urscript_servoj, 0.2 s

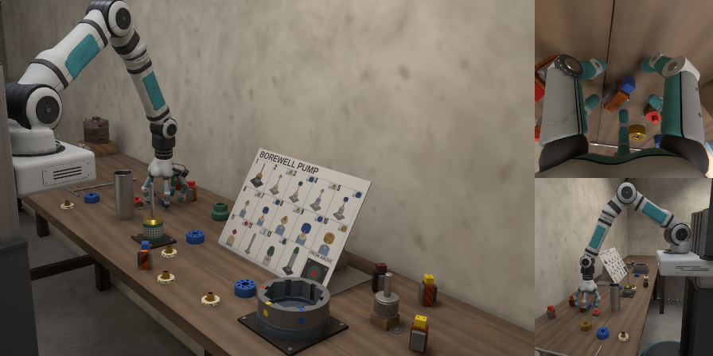R joints -15 48 105 11 24 -128, 565 157 31, 5 10 -99, -67 74 4, 87, tips 0 -52 147, 49 -16 147, 30 41 146, -30 41 146, -49 -16 147. Torso joints 724. Base. Camera -536 -1321 638, 71 65 -28, 68 -73 2
servoj([-0.2625, 0.8320, 1.8247, 0.2004, 0.4217, -2.2269])
rq_move(115)
set_thumb([0.000, -0.052, 0.147])
set_index([0.049, -0.016, 0.147])
set_middle([0.030, 0.041, 0.146])
set_ring([-0.030, 0.041, 0.146])
set_little([-0.049, -0.016, 0.147])
set_torso([0.724])
set_base([0.000, 0.000, 0.0000])

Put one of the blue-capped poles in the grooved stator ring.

servoj([-0.2628, 0.8540, 1.8177, 0.2072, 0.4048, -2.2347])
set_thumb([0.000, -0.052, 0.146])
set_index([0.050, -0.016, 0.147])
set_middle([0.030, 0.041, 0.147])
set_ring([-0.030, 0.041, 0.147])
